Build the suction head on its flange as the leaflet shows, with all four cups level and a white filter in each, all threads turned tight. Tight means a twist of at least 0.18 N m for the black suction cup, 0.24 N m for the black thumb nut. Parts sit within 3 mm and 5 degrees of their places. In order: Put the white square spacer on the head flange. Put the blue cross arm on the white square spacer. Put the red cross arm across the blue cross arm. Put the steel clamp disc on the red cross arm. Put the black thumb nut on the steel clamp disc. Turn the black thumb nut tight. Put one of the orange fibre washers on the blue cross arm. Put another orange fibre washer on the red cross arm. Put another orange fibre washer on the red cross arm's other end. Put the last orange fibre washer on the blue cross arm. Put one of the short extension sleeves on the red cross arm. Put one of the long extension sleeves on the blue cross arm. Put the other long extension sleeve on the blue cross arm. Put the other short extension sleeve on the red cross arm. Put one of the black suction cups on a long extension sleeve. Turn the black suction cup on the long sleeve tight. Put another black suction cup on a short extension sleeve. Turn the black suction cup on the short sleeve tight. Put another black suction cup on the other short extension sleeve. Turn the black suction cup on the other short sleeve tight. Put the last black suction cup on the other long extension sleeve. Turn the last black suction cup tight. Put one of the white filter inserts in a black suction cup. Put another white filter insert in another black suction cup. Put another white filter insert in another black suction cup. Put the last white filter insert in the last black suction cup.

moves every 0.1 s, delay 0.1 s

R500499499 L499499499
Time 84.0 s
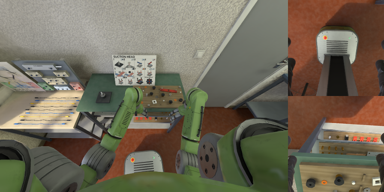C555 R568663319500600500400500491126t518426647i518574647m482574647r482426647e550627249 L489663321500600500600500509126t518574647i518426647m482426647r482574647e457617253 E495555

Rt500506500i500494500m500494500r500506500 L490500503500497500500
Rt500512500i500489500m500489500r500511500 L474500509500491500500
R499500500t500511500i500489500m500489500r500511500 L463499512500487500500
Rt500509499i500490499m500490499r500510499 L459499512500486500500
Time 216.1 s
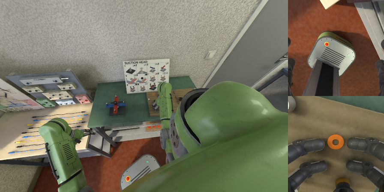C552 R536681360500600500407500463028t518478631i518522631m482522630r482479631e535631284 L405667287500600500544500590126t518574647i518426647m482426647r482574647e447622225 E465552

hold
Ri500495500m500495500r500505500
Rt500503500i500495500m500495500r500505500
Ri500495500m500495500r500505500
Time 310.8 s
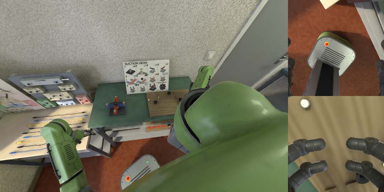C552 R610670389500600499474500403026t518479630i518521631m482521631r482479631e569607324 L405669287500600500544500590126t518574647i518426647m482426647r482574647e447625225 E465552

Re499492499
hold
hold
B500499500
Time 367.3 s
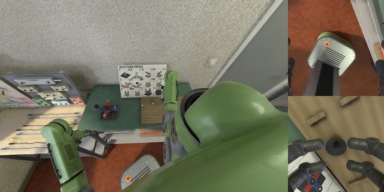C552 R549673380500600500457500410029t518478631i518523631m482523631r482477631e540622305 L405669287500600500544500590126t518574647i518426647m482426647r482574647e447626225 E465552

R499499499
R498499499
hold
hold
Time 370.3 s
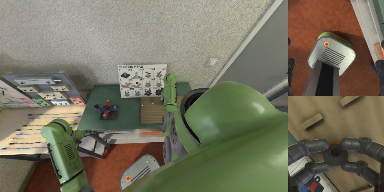C552 R548679380500600500457500410014t518484630i518513630m482514630r482486630e539625304 L405669287500600500544500590126t518574647i518426647m482426647r482574647e447626225 E465552

R492482496500496500500
R479477491500489500500
R465477485500481500500
R454479481500475500500t500502499i500496498m500495497r500505497
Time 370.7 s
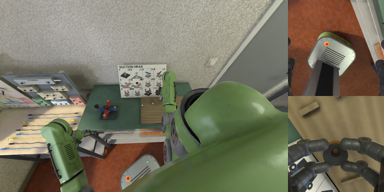C552 R542672378500600500467500406013t518484630i518513630m482514630r482486630e538623302 L405669287500600500544500590126t518574647i518426647m482426647r482574647e446626225 E465552

R449483480500471500500t500503499r500506497
R448487479499470501500i500495498m500494497
R447489479499470501500m500495498
R447491479499470501500r500506497
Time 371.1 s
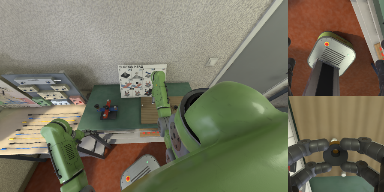C552 R522666370501600500506500400013t518484630i518513630m482514630r482486630e533621296 L405669287500600500544500590126t518574647i518426647m482426647r482574647e447626225 E465552

R446491479499470501500
R446491479499470501500
R446491479500470500500
R447492478500470500500
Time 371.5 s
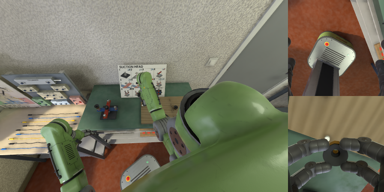C552 R500662362501600500548500412013t518484630i518513630m482514630r482486630e528618292 L405669287500600500544500590126t518574647i518426647m482426647r482574647e447626225 E465552

R448491478500470501500
R447491479499470501500
R447491479499470501500
R447491479499470501500
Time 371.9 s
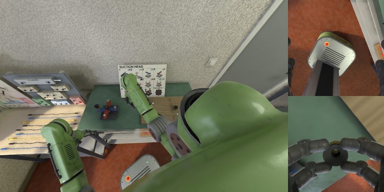C552 R478659353501600500580499440013t518484630i518513630m482514630r482486630e521615292 L405669287500600500544500590126t518574647i518426647m482426647r482574647e447626225 E465552

R447491479500470501500
R447491479500470501500
R447491479500470502500
R447491480500470502500
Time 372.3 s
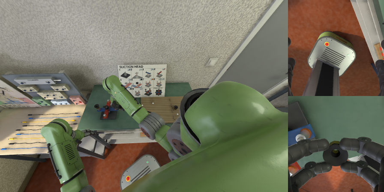C552 R456656344501600500598499480013t518484630i518513630m482514630r482486630e512611293 L405669287500600500544500590126t518574647i518426647m482426647r482574647e447626225 E465552

R447493480500471501500
R450496481500472501500
R456500483500475501500
R470505488500483501500
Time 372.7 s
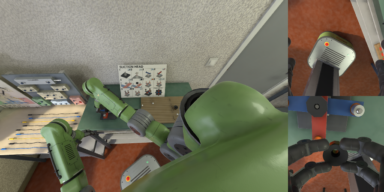C552 R435654336501600500598499521013t518484630i518513630m482514630r482486630e499606295 L405669287500600500544500590126t518574647i518426647m482426647r482574647e447626225 E465552

R484509493500490502500
R495507498
hold
Rt501501499i500498499m500497499r500504498
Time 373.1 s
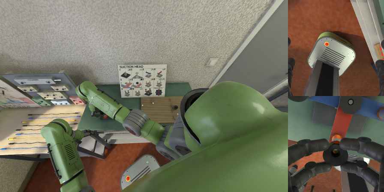C552 R428657334500600500594500534013t518484630i518513630m482514630r482486630e494606295 L405669287500600500544500590126t518574647i518426647m482426647r482574647e447626225 E465552

hold
hold
hold
R502500500
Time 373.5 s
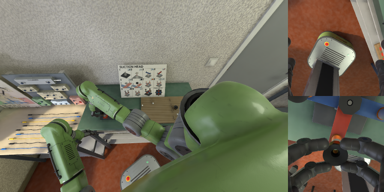C552 R428657334500600500594500533013t519484630i518513630m482514630r482486630e494606295 L405669287500600500544500590126t518574647i518426647m482426647r482574647e447626225 E465552

hold
hold
hold
R501500499i500497499r500505498
R501502499t499502499
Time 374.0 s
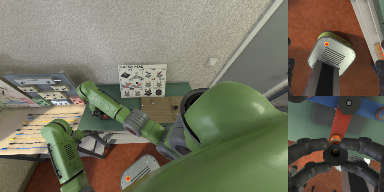C552 R428657334500600500594500533013t519484630i518513630m482514630r482486630e494606295 L405669287500600500544500590126t518574647i518426647m482426647r482574647e447626225 E465552

R501505499
R501507499
R502506499m500496498
R502504499
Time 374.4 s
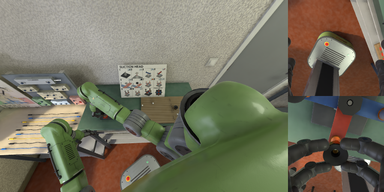C552 R428659334500600500594500533013t518484630i518513630m482514630r482486630e494607295 L405669287500600500544500590126t518574647i518426647m482426647r482574647e447626225 E465552

hold
Rt500501500m500497499
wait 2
R501500499500511500500t500502499i500496498m500495498r500506497
R501500499500524500500t500503499
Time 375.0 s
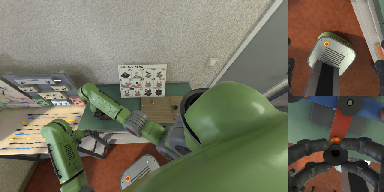C552 R428660334500600500594500533013t518484630i518513630m482514630r482486630e494608295 L405669287500600500544500590126t518574647i518426647m482426647r482574647e447626225 E465552

R501499499500539500500i500496498
R501499499500551500500i500495498m500494497r500506497
R501499499500557500500m500493497r500507497
R501499499500557500500t500504498i500494497m500493496r500508496e498505502
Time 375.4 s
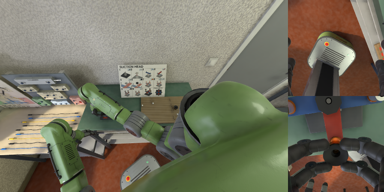C552 R428660334500600500598500483012t518484630i518513630m482514630r482487630e494610295 L405669287500600500544500590126t518574647i518426647m482426647r482574647e447626225 E465552

R501499499500558500500i500493497m500492496
R501499499500558500500
R501499500500558500500
R501499500500558500500i500494497
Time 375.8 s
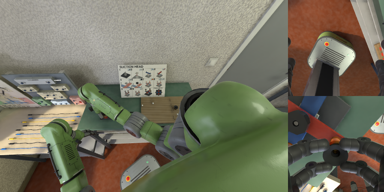C552 R428660334500600500554500416012t518484630i518512630m482513630r482487630e493614295 L405669287500600500544500590126t518574647i518426647m482426647r482574647e447626225 E465552

R501499500500558500500
R501499500500557500500
R501499500500557500500
R502499499500558500500
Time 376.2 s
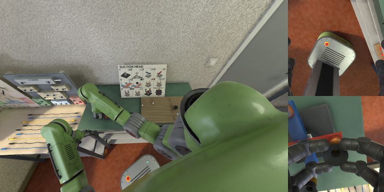C552 R428660334500600500474500403012t518485629i518512630m482513630r482487630e492617296 L405669287500600500544500590126t518574647i518426647m482426647r482574647e447626225 E465552

R502499499500558500500
R502499499500558500500
R502499499500558500500
R502499499500558501500
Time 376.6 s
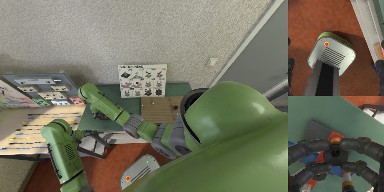C552 R428660334501600500411500454011t518485629i518512630m482513630r482487629e492621296 L405670287500600500544500590126t518574647i518426647m482426647r482574647e448626225 E465552

R502499499500558501500
R502499499500557500500
R501499499500557500500
R501499499500557500500
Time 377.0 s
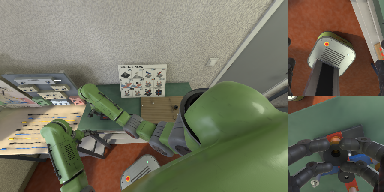C552 R428660334500600500406500534011t518485629i518512630m482513630r482487629e491624297 L405669287500600500544500590126t518574647i518426647m482426647r482574647e448626224 E465552

R502499499500556500500
R501499499500550500500
R501499499500531500500
R502499499500512500500
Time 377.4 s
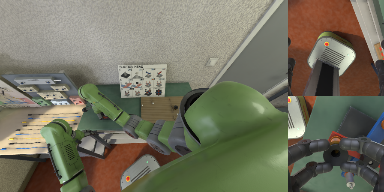C552 R428661334500600499458501591011t518485629i518512630m482513630r482487629e490626297 L405669287500600500544500590126t518574647i518426647m482426647r482574647e447626225 E465552

hold
R501499499
Rt500503499i500495498m500495497r500506497
R501499499501499500500t500501499i500498499m500498499r500502499
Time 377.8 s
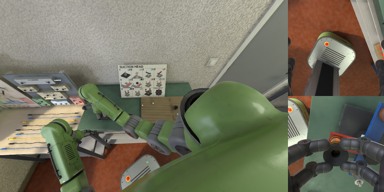C552 R428661334500600499468501595011t518485629i518512630m482513630r482487629e490626297 L405669287500600500544500590126t518574647i518426647m482426647r482574647e447626225 E465552

R501499499501498500500t500499500i500501500m500501500r500499500
R501499499500497500500t500498500i500501500m500501500r500499500
R501499499500496500500t500498500i500502500m500501500r500498500
R501499499500495500500t500497500i500502500m500502500r500498500
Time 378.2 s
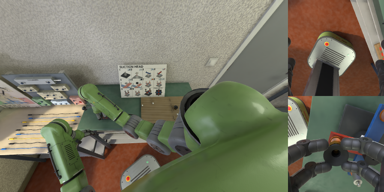C552 R428661334500600500465500594015t518483629i518514630m482515630r482486630e490626297 L405669287500600500544500590126t518574647i518426647m482426647r482574647e447626225 E465552

R501499499500490500500t500495500i500506500m500506500r500494500
R501499499500473500500t500497501i500507500m500506500r500493500
R502499500500456500500m500505500
R502500499500447500500i500502501m500502501r500498501
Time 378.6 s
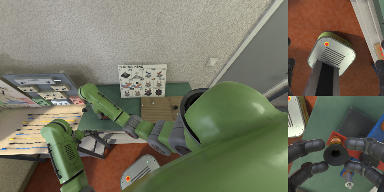C552 R428661334500600500440500580025t518479630i518520630m482520630r482480630e490625297 L405669287500600500544500590126t518574647i518426647m482426647r482574647e447626225 E465552

R501499500500445501500
R501499499500444500500
R501499500500444500500m500499500
R501499499500444500500
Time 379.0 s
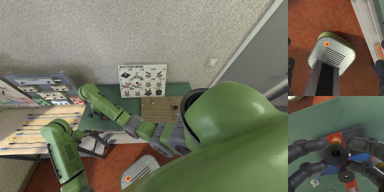C552 R428660334500600500401500514026t518479630i518521631m482522631r482479631e491623297 L405669287500600500544500590126t518574647i518426647m482426647r482574647e447626225 E465552

R501499500500445500500
R501499500500445500500
R501499500500444500500
R502499499500444500500
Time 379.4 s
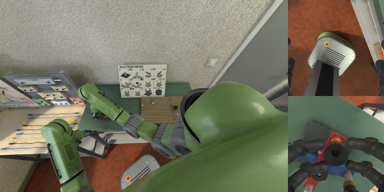C552 R428660334500600500421500439026t518479630i518521631m482521631r482479631e492620296 L405669287500600500544500590126t518574647i518426647m482426647r482574647e447626225 E465552

R501499499500444500500
R501499499500445500500
R501499499500445501500
R501499500500445501500
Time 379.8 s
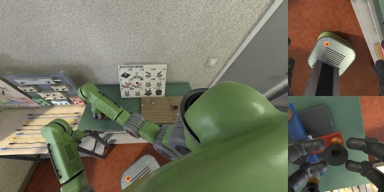C552 R428660334500600500489500401026t518479630i518521631m482521631r482479631e492617296 L405669287500600500544500590126t518574647i518426647m482426647r482574647e447626225 E465552

R501499500500444500500
R501499500500445500500
R502500499500444500500
R502500499500445500500
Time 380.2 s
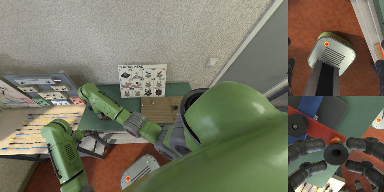C552 R428660334500600500563500423026t518479630i518521631m482521631r482479631e493614296 L405669287500600500544500590126t518574647i518426647m482426647r482574647e447626225 E465552

R501499499500444500500
R501498499500445501500
R501499500500445501500
R501499500500445500500
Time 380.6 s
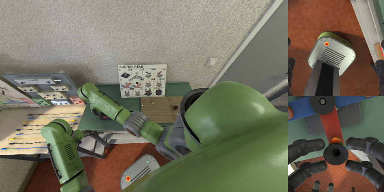C552 R428660334500600500600500491026t518479630i518521631m482521631r482479631e494610295 L405669287500600500544500590126t518574647i518426647m482426647r482574647e447626225 E465552

R501499499500444500500
R501499499500444501500
R501500499500444501500
R501499500500445500500
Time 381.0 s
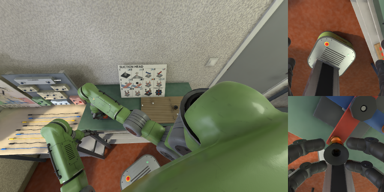C552 R428660334500600500575500566026t518479630i518521631m482521631r482479631e494607295 L405669287500600500544500590126t518574647i518426647m482426647r482574647e447626225 E465552

R501499500500448500500
R501499500500467500500
R501499499500487500500
R501499499e501495499
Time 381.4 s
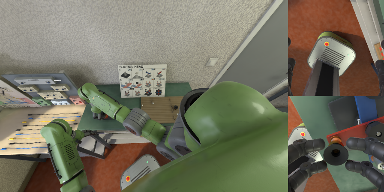C552 R428660334501600500526500597026t518479630i518521631m482521631r482479631e494603295 L405669287500600500544500590126t518574647i518426647m482426647r482574647e447626225 E465552

Re501495499
hold
hold
R502500500500501500500t501502500i500497500m500497500r500503500
R501500500500502501500t501505500i500495500m500495500r500505500
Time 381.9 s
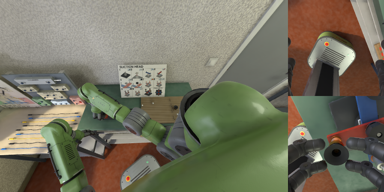C552 R428660334500600500526500597026t518479630i518521631m482521631r482479631e494602295 L405669287500600500544500590126t518574647i518426647m482426647r482574647e447626225 E465552

R501499499500503501500i500495500m500495500r500505500
R501499499500503500500t500503500i500495500m500494500r500505500
R502499499500503500500t500502501i500494500m500494500r500505500
R501500499500506500500t500503500i500500499m500499499r500502500
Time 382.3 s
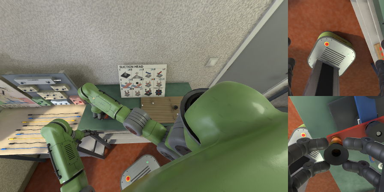C552 R428660334500600500529500596017t519484630i518516631m482516631r482484631e495603295 L405669287500600500544500590126t518574647i518426647m482426647r482574647e447626225 E465552

R501500499500525500500t500499500i500498499m500498499r500501499
R501500499500545500500t500501498i500495497m500495497r500505497
R501499500501555500500t500503497i500491496m500491496r500507496
R501499499500557500500t500505497i500490495m500490495r500510495
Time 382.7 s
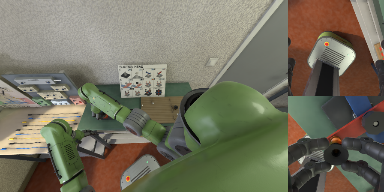C552 R428660334500600500559500581015t519484630i518515631m482514631r482485630e494605295 L405669287500600500544500590126t518574647i518426647m482426647r482574647e447626225 E465552

R501498499500558500500
R501498499500558500500
R501498499501558500500
R501498499500558500500t500505499i500490496m500491496r500510496
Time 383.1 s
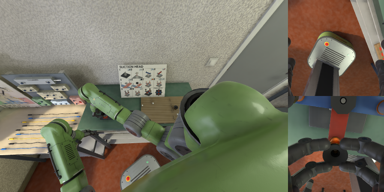C552 R428661334500600500599500511011t519486629i518513630m482511630r482487630e494609295 L405669287500600500544500590126t518574647i518426647m482426647r482574647e447626225 E465552

R501498500500558500500t500505498
R501498500500557500500i500490495r500511495
R501499500500557500500m500491495
R501499500500558500500
